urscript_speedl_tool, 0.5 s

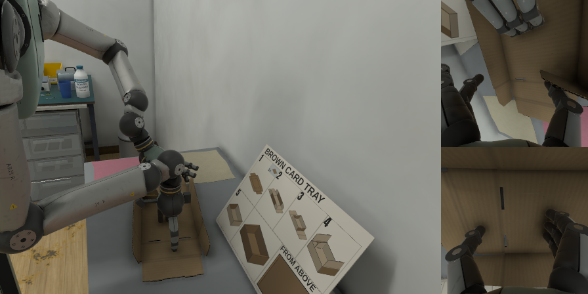R -100 651 708, 1 100 1, -29 -1 96, 105, tips 0 -62 145, 23 61 147, 0 60 146, -23 60 147. L -127 587 858, 50 86 -5, -86 50 8, 109, tips 0 64 145, 23 -103 129, 0 -63 147, -23 -103 129. Base. Camera 670, 3 45 89, 100 -8 0

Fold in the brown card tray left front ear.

speedl(in_tool([0.000, -0.001, 0.000, 0.00, 0.00, 0.00]), a=5) # right
rq_move(72) # right
set_thumb([0.000, 0.000, 0.000]) # right
set_index([0.000, 0.000, 0.000]) # right
set_middle([0.000, 0.000, 0.000]) # right
set_ring([0.000, 0.000, 0.000]) # right
speedl(in_tool([0.013, 0.001, 0.000, 0.00, 0.00, 0.00]), a=5) # left
rq_move(35) # left
set_thumb([0.000, 0.000, 0.000]) # left
set_index([0.000, 0.000, 0.000]) # left
set_middle([0.000, 0.000, 0.000]) # left
set_ring([0.000, 0.000, 0.000]) # left
set_base([0.000, 0.000, 0.000])
